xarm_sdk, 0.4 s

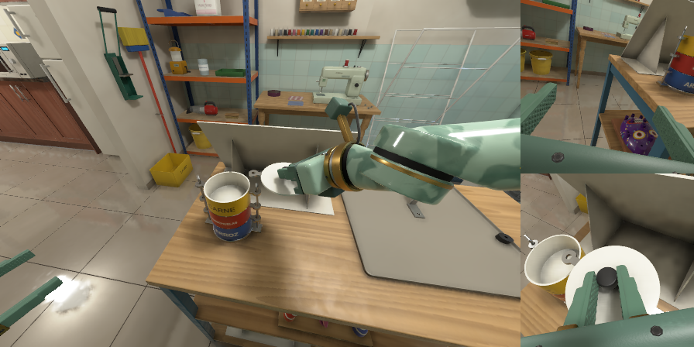R 507 56 224, 51 64 -57, 78 -62 0, 22. L 222 503 76, 99 -15 -7, -15 -99 -2, 110. Base. Head 18 38. Camera 211 26 446, 75 24 -62, 30 -95 0
right.set_servo_cartesian([506.9, 55.8, 223.7, 179.9, -55.0, 51.8])
right.set_gripper_position(173)
left.set_servo_cartesian([221.5, 502.6, 75.6, -165.3, -85.7, -23.3])
left.set_gripper_position(850)
base.move(0.0, 0.0, 0.0)
head.move(17.5, 38.3)

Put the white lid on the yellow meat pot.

right.set_servo_cartesian([487.3, 149.7, 230.6, 180.0, -55.2, 51.8])
right.set_gripper_position(100)
left.set_servo_cartesian([221.7, 502.6, 75.7, -165.2, -85.7, -23.5])
base.move(0.1, -0.2, 0.0)
